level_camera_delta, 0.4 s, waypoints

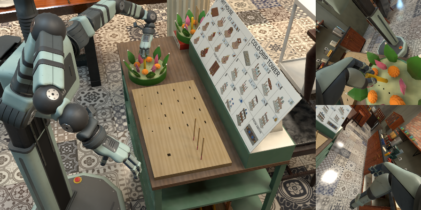R -115 776 589, 0 100 0, 97 0 -24, 81, tips 13 -10 103, 18 89 104, 3 90 105, -11 90 102. L -92 1093 1551, 0 100 0, 23 0 97, 7, tips 13 -29 105, 20 -49 106, 5 -49 105, -8 -34 53. Base. Camera 1214, -1 68 73, 100 2 0

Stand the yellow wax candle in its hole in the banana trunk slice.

R500500500 L500504499500500500493t500496498i500501499m500501499r500500501 B500500500
